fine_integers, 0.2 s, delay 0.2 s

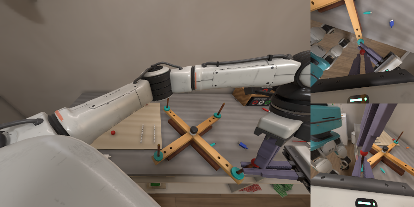R 425 -130 132, -33 82 -47, 93 37 0, 9. L 423 -135 206, -12 -23 -97, 88 -47 0, 15. Base. Head 36 40. Camera 139 49 529, 62 44 -64, 58 -81 0
42518,-12958,13173,-11986,-17757,-7236,851,42281,-13544,20582,25638,15360,-3402,1453,0,0,0,6198,7002

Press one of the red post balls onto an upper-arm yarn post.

42445,-12990,12862,-12022,-17736,-7209,0,42264,-13549,20491,25637,15363,-3407,3700,6,2,4,6202,7002
